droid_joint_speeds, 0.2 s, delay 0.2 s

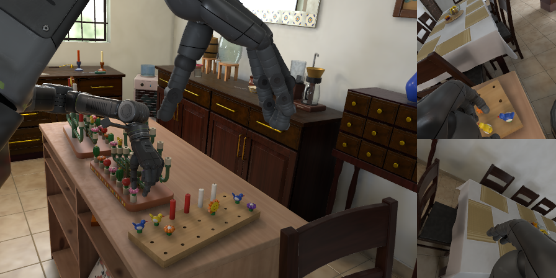R joints 116 54 -62 90 -97 109 -146, 439 -320 534, 0 0 -100, 100 0 0, 96, tips 15 -12 123, 21 106 124, 4 106 125, -13 107 122, -28 104 102. L joints 37 72 -42 118 96 -60 -18, 360 246 144, -14 -9 -99, -57 82 0, 21, tips 15 -22 124, 15 -73 126, 7 -43 74, -10 -40 66, -22 -39 59. Torso joints 372. Base. Camera 352 -688 637, 19 92 -34, 98 -17 8

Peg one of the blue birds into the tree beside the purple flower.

[0.00, 0.00, 0.00, 0.00, 0.00, 0.00, 0.00, 0.00, 0.000, 0.000, 0.000, 0.000, 0.000, 0.000, 0.000, 0.000, 0.000, 0.000, 0.000, 0.000, 0.000, 0.000, 0.000, -0.06, -0.22, -0.12, -0.17, -0.11, 0.00, -0.25, 0.78, 0.000, 0.000, 0.000, 0.000, 0.000, 0.000, 0.000, 0.000, 0.000, 0.000, 0.000, 0.000, 0.000, 0.000, 0.000, 0.000, 0.000, 0.000, 0.00]
